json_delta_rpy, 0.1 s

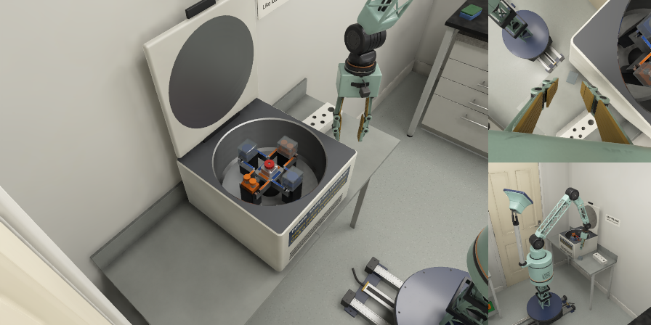R 7 -632 227, 13 10 -99, 60 -80 0, 63. Base. Camera 875 -255 1167, -44 -46 -77, -67 74 -6

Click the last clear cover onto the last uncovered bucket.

{"arm": {"position": {"x": 0.2, "y": -1.9, "z": -21.8}, "rotation": {"roll": 0.7, "pitch": -1.3, "yaw": -2.9}}}
